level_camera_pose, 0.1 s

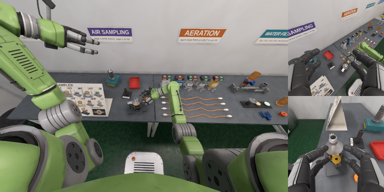R -13 650 428, -83 55 -1, -1 0 100, 37, tips 18 -27 147, 18 27 147, -18 27 146, -18 -27 146. L -235 205 418, 56 57 60, 73 0 -68, 85, tips 18 50 147, 18 -50 147, -18 -50 147, -18 50 147. Base. Camera 800, 0 82 57, 100 0 0
R497662357417555499499500600037t500500500i500500500m500500500r500500500 L441551355556557560573500432085t500500500i500500500m500500500r500500500 B500500500

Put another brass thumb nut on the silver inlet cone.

R497659357417555501501500600037 Lr500501500
